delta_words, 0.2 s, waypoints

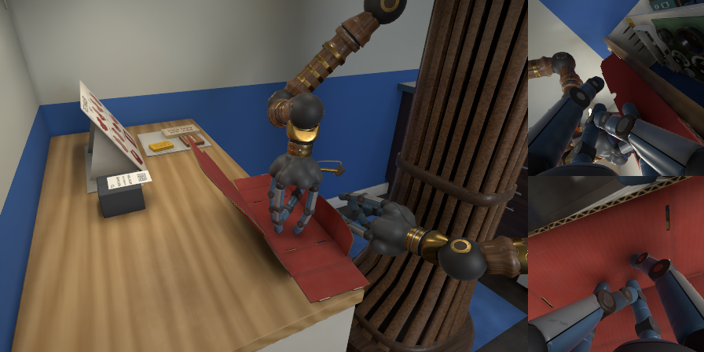R 71 492 703, -10 99 -10, -66 -14 -74, 0, tips 0 28 160, 34 8 188, -1 37 191, -37 7 188. L 225 473 708, -58 16 80, 9 99 -13, 0, tips 0 -29 159, 32 -5 190, -1 -37 190, -31 -3 188. Base. Camera 1382, 1 46 89, 100 -1 0

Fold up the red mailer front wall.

R right 1 down 8 away 1 tipaway 0t500501499i507497502m500496499r495494502 L left 20 up 5 near 10 tipnear 7 cw 1 tipright 5t500499499i500500500m500503499r495495500 B500500500
